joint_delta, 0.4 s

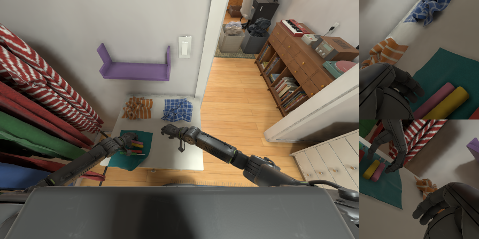R joints 23 20 -62 89 40 -26 -13, 434 88 887, 16 30 -94, 44 83 34, 30, tips 13 18 104, 18 61 105, 3 61 105, -11 61 103, -23 62 91. L joints -6 53 -33 105 20 -35 32, 402 289 851, 1 0 -100, -96 26 -1, 41, tips 12 -12 105, 18 -66 105, 3 -66 105, -11 -66 102, -23 -68 92. Torso joints 888. Base. Head 0 57. Camera 130 18 1548, 53 -1 -84, 0 -100 1

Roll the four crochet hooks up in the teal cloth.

R500500500500500500500501t500500500m500500500l500500500 L506485493474496513491501t500500500m500500500l500500500 B500500500
